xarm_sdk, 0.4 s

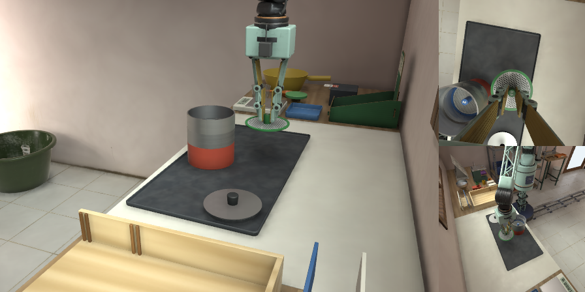R 765 -628 142, 2 -1 -100, 0 -100 1, 20. Base. Camera -283 -877 487, 86 33 -39, 36 -93 1
arm.set_servo_cartesian([765.4, -627.7, 141.6, 179.3, -0.9, 0.2])
arm.set_gripper_position(99)
base.move(0.0, 0.0, 0.0)

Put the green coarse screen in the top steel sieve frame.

arm.set_servo_cartesian([749.0, -588.6, 207.5, 179.8, -0.3, 0.1])
arm.set_gripper_position(1)
base.move(-0.1, 0.1, 0.0)
